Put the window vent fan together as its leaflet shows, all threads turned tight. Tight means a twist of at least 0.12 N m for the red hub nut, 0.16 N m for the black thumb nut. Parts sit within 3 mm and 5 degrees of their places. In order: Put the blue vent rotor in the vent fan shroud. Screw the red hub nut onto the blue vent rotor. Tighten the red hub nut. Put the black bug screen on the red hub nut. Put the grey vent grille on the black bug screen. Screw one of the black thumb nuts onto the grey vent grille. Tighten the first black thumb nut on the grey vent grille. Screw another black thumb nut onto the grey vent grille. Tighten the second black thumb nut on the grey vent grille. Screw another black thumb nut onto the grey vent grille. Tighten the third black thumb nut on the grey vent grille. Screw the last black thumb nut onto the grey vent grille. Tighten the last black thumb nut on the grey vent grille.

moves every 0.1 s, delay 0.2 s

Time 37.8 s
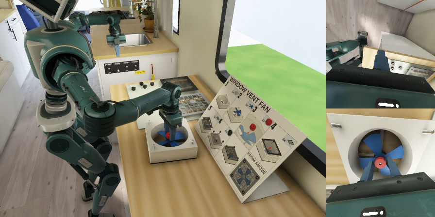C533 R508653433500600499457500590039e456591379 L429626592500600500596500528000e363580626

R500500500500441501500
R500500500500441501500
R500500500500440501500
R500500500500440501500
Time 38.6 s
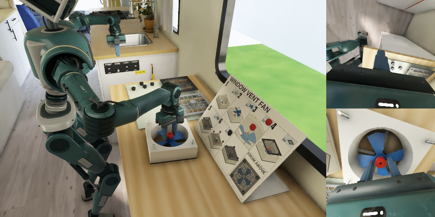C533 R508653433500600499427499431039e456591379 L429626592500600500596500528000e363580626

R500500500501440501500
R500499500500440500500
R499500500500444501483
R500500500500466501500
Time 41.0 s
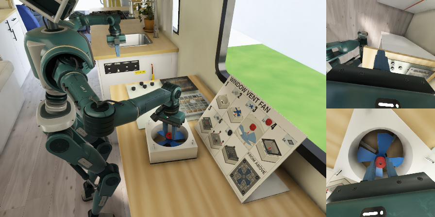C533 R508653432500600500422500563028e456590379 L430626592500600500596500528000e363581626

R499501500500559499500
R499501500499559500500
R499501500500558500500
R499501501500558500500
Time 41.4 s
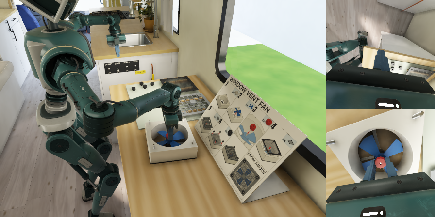C533 R508653432500600500498500600028e455591379 L429626592500600500596500528000e363581626

R499501501499558500500
R499501501500559499500
R499501501500559499500
R499501501500559500500
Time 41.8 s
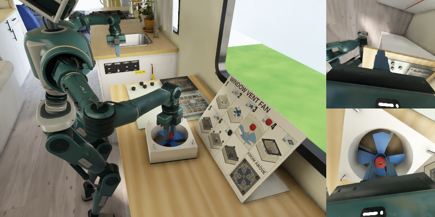C533 R508653432500600500575500566028e456591379 L429626592500600500596500528000e363581626

R499501501500558499500e501497500
R499501501500555499500
R500501501500540499500
R500501501500523500512
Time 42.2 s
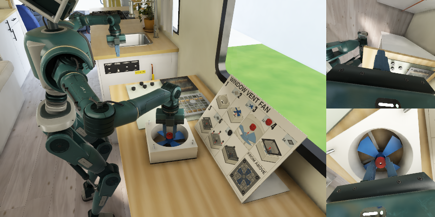C533 R508653432500600500599500486028e456591379 L429626592500600500596500528000e363581626

R500500501500509500500
R500500500
R500500500500500499500
hold
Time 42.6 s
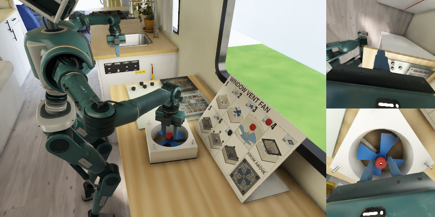C533 R508654433499600500590500457040e456591379 L429626592500600500596500528000e363581626

hold
R500500499500476500500
R500500499500453501500
R500500500500443501500
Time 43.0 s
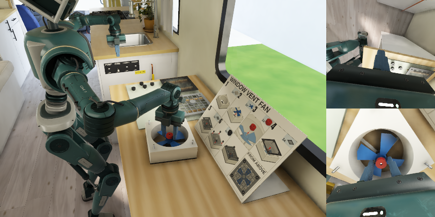C533 R508654433500600500592500461040e456591379 L429626592500600500596500528000e363581626

R500500501500443501500
R500500500500443501500
R500500500500442501500
R500500500500442500500
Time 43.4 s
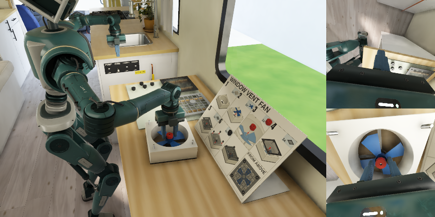C533 R508654433500600500591500542040e456591379 L429626592500600500596500528000e363581626

R500500500501442500500
R500500500500443501500
R500500500500443501500
R500500500500443501500
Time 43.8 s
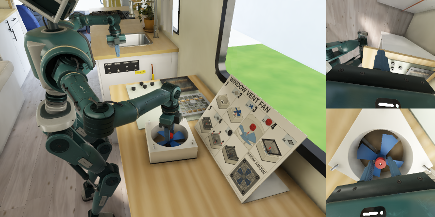C533 R508654433500600500527500596040e456591379 L429626592500600500596500528000e363581626

R500500499500442501500
R500500500500442501500
R500500500501442500500e500497500
R500500500501443500500
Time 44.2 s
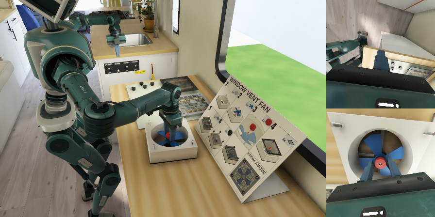C533 R508654432500600499445500584040e456592379 L429626592500600500596500528000e363581626

R500499500500443501500
R500500500500442501500
R501500500500442501500
R500500500500443501500
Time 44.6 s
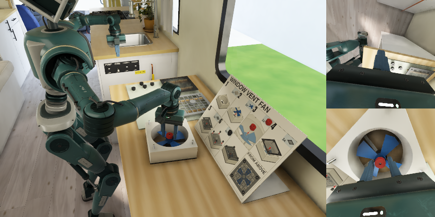C533 R508653432500600500403500524040e456591379 L429626592500600500596500528000e363581626

R500500500500443501500
R500500500500442500500
R500500500500442500500
R500500500500443501500
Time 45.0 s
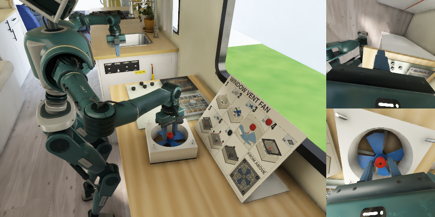C533 R508653432500600500418499443040e456591379 L429626592500600500596500528000e363581626

R500500500500443501500e501497500
R500500500500442501500
R500500500500446501486
R500500500500466501500
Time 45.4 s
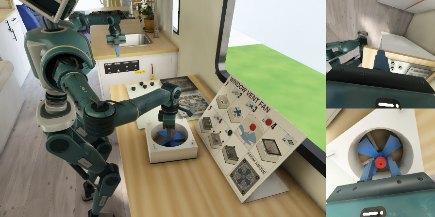C533 R508654433500600500500500400040e456591379 L429626592500600500596500528000e363581626

R500500500500488500500
R500500500500498500500
R500500500500500500496
hold
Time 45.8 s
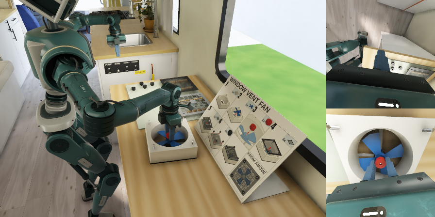C533 R508654432500600500540500409028e456590379 L430626592500600500596500528000e363581626

hold
R500500501500525500500
R500500501500550499500
R500500500500559499500
R500500500500560499500
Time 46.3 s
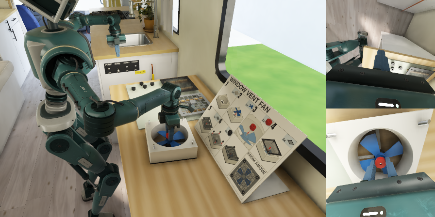C533 R508654432500600499516500401028e456591379 L429626592500600500596500528000e363581626

R500500500500561499500
R500500500500561499500
R500500500500560499500
R500500500500560499500
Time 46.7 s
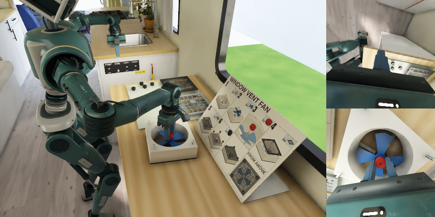C533 R508654432500600499433499425028e456591379 L429626592500600500596500528000e363581626

R500500500500560499500e500496499
R500500500500560499500
R500500500500561499500
R499500500499561499500
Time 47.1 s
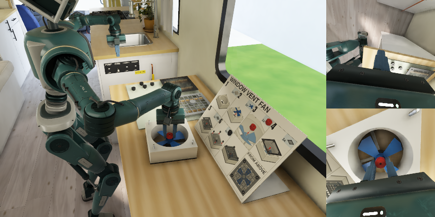C533 R508654432499600500400499505028e456591379 L429626592500600500596500528000e363581626

R499500500499561499500
R499500500499560499500
R499500500500560499500
R499500500500560499500
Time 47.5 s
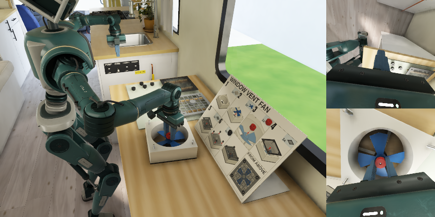C533 R508654432500600500442500582028e456591379 L430626592500600500596500528000e363581626

R499500500500560500500
R499500500500561500500
R499500501500561500500
R499500501500559499500
